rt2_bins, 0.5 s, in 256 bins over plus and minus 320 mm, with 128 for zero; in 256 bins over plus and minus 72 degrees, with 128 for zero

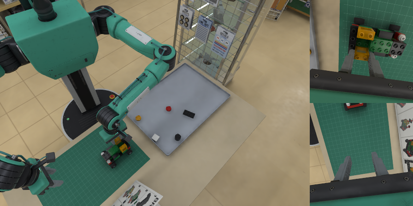R 642 -263 214, -3 26 -97, 99 14 1, 46. L 580 2 90, 0 0 -100, 14 -99 0, 31. Base. Camera 977 -63 963, -45 32 -84, 56 83 1

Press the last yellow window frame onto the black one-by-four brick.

0 128 128 128 128 128 128 149 128 128 129 128 128 128 253 128 128 128
